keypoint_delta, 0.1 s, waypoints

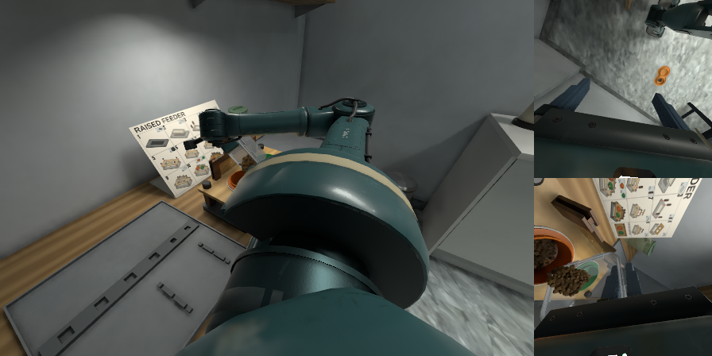R -134 282 590, -8 54 84, -60 -70 39, 12. L -325 264 -415, -1 100 0, 99 1 -13, 110. Base. Head -73 37. Camera 539, 0 60 80, 100 0 0

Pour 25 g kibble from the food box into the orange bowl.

R530479545471528471488545468 L500500500 B500500500 E503500
